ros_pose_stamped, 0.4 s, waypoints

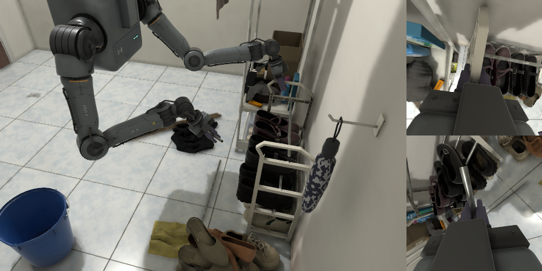R 450 -36 498, 59 20 -78, -49 -67 -55, 14. L 707 348 567, 43 -9 -90, 0 -99 10, 21. Base. Camera 634 -979 1309, -19 74 -64, 97 25 1
right_pose: {position: {x: 0.4505, y: -0.0364, z: 0.4978}, orientation: {x: -0.879, y: 0.342, z: -0.254, w: 0.214}}
right_gripper: {position: 0.0138}
left_pose: {position: {x: 0.7068, y: 0.3483, z: 0.5669}, orientation: {x: 0.974, y: 0.009, z: 0.222, w: 0.050}}
left_gripper: {position: 0.0213}
base: {forward: 0.0000, left: 0.0000, turn_left: 0.000}

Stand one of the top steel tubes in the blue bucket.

right_pose: {position: {x: 0.3737, y: -0.0455, z: 0.4783}, orientation: {x: -0.928, y: 0.205, z: -0.241, w: 0.197}}
right_gripper: {position: 0.0003}
left_pose: {position: {x: 0.7041, y: 0.3510, z: 0.5620}, orientation: {x: 0.975, y: 0.011, z: 0.217, w: 0.056}}
left_gripper: {position: 0.0000}
